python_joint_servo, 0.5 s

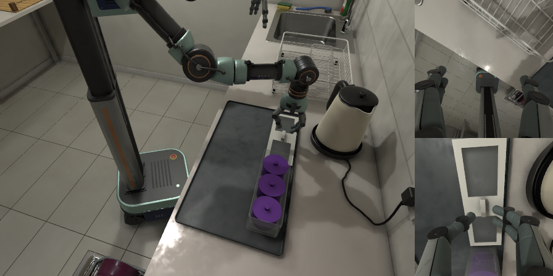R joints 33 20 56 17 -91 20, 571 -419 68, -1 0 -100, 86 -51 -1, 29, tips 0 -24 145, 12 23 146, -12 23 146. L joints 49 -18 65 -13 -115 98, 619 88 259, 0 0 -100, 0 -100 0, 126, tips 0 75 145, 12 -74 147, -12 -74 147. Torso joints 912. Base. Camera 146 -1021 726, 14 67 -73, 98 -21 0
right.servo_j([0.582, 0.354, 0.972, 0.296, -1.586, 0.342])
right.gripper.move(0.029)
right.move_thumb(0.000, -0.024, 0.145)
right.move_index(0.012, 0.023, 0.146)
right.move_middle(-0.012, 0.023, 0.146)
left.servo_j([0.860, -0.314, 1.134, -0.225, -2.008, 1.715])
left.gripper.move(0.126)
left.move_thumb(0.000, 0.075, 0.145)
left.move_index(0.012, -0.074, 0.147)
left.move_middle(-0.012, -0.074, 0.147)
torso.move(0.912)
base.move(0.000, 0.000, 0.000)

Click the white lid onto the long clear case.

right.servo_j([0.598, 0.336, 0.860, 0.280, -1.490, 0.320])
right.move_index(0.012, 0.024, 0.147)
